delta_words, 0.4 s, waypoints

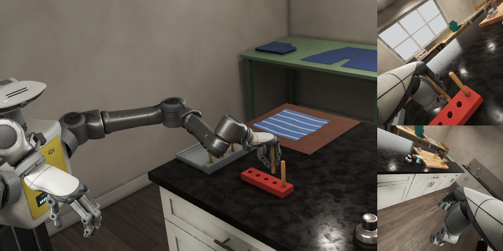R -303 545 782, 0 100 0, 94 0 -35, 71, tips 11 7 134, 25 95 136, 6 95 135, -11 96 131. L 216 777 1371, 22 97 10, -89 24 -39, 6, tips 16 -34 134, 25 -57 136, 6 -54 135, -11 -52 132. Base. Camera 1791, -4 40 91, 99 11 0

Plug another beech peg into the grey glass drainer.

R right 1 up 1 away 2t500500500i500500500m500500500r500500500 L left 19 up 2 away 138 cw 27 close 6t500489497i499507498m500502499r500500500 B500500500
